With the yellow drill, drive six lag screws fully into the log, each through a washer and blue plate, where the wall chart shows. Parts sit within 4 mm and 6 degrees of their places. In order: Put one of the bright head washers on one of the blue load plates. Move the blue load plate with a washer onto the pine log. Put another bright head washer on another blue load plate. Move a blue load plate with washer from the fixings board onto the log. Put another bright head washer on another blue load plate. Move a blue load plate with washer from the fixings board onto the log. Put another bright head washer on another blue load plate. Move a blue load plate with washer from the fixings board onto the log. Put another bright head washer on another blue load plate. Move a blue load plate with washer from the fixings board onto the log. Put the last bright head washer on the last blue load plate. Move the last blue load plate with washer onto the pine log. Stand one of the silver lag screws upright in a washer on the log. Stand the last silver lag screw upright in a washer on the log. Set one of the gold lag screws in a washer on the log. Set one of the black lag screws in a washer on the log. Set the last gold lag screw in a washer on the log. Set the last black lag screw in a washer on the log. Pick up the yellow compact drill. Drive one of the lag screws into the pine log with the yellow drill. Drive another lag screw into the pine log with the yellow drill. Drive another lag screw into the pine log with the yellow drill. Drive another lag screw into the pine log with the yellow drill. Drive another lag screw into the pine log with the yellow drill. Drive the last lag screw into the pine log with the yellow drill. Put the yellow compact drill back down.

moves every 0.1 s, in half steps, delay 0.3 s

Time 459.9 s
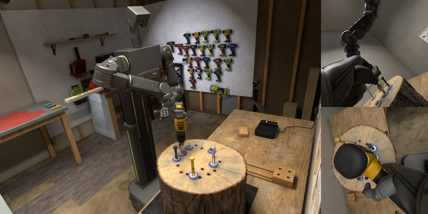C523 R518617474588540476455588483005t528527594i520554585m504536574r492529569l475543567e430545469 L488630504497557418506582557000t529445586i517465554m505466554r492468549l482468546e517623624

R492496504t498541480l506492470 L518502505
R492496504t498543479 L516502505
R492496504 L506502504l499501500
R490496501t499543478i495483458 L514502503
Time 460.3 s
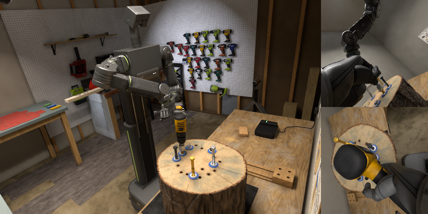C523 R518618474588540476455588483006t527527594i520555585m504536575r492529569l475543567e430545469 L488632504497558418506582557000t529445586i517465554m505466554r492468550l482468546e515623624

R490496501t499543479 L522502503l498501500e508502500
R494496504t498544478e494508500 L520500505e508502498
R492496504t499543478m499501466e496506500 L518500501l499500501e506502498
Rt499543478e494506500 L520498501e504500500
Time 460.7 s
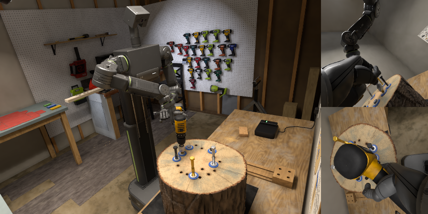C523 R518619474589541478456588482006t527526594i520555586m504536575r492529569l475543567e430546469 L487633504498558418506582558000t529445586i517465554m505466554r492468549l482468546e514623625

R492492506e494504500 L510498503
Rt499543479e494504500 L508498504
R490490503e496502502 Ll498501500
Rt499542480l507490470e494500500
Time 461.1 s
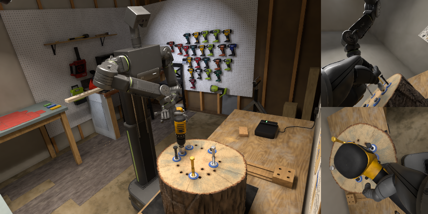C523 R518620474588541476455588483006t527527594i520555585m504536575r492529569l475543567e430547469 L489634504498558418506582557000t529445586i517465554m505466554r492468550l482468546e514623625

Rt499543479l506492469e498498500
Re500496500
Rt498543479l506492470e502496500
Re502496500 Ll500499500
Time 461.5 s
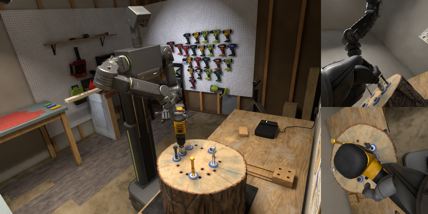C523 R518620473588539473456589485007t528526594i520555585m504536575r492529569l475543567e429548469 L490634504496557418504582557000t529445586i517465554m505466554r492468549l480469546e513623625

Re502496500
Rl506492469e504494500 Ll501499500
Re504494500
Rl506492470e504494500
